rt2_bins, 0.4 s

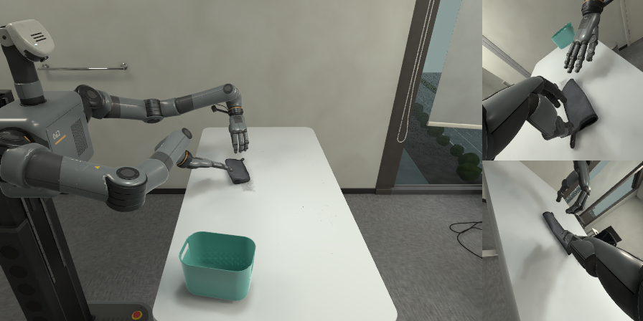R 510 164 33, 21 -3 -98, 80 59 15, 27, tips 58 103 74, 33 141 99, 6 153 102, -22 144 97. L 620 369 84, 2 -10 -99, -25 96 -10, 43, tips 17 -17 123, 26 -76 125, 6 -77 125, -15 -76 121. Camera 658 -917 711, -1 88 -47, 100 1 -1

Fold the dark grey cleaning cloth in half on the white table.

0 135 127 131 128 128 128 181 128 128 128 128 128 128 128 128 128 128 128 128 129 127 130 125 128 128 142 128 128 128 128 128 128 128 128 128 128 128 128
